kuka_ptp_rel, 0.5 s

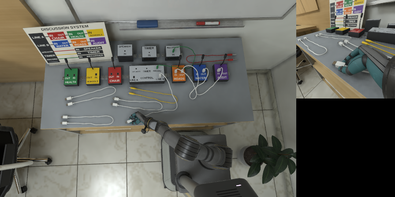R joints -79 42 -20 124 -6 -42 79, 280 442 11, -20 72 -66, 96 27 0, 5, tips 13 26 104, 13 49 105, 6 37 56. Torso joints 474. Base. Camera 113 365 1280, 23 -2 -97, -4 -100 2

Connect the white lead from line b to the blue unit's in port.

PTP_REL {A1 0.86, A2 -15.92, A3 -6.36, A4 4.31, A5 -10.15, A6 16.29, A7 -2.07}
GRIP(0.0)
SET_thumb({thumb_x -0.4, thumb_y -5.3, thumb_z 1.6})
SET_index({index_x -0.8, index_y 4.8, index_z 2.4})
SET_middle({middle_x 0.1, middle_y 0.1, middle_z -2.5})
